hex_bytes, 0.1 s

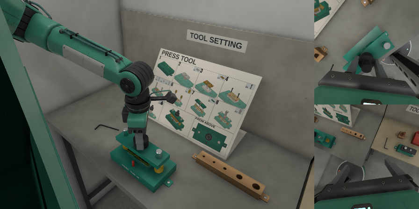R 284 255 121, 7 91 42, 99 0 -15, 110. L -49 438 454, 2 100 1, -4 1 -100, 47. Base. Camera 555, 0 56 83, 100 0 0

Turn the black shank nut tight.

800800800800800800000800800800800800800B66800800800
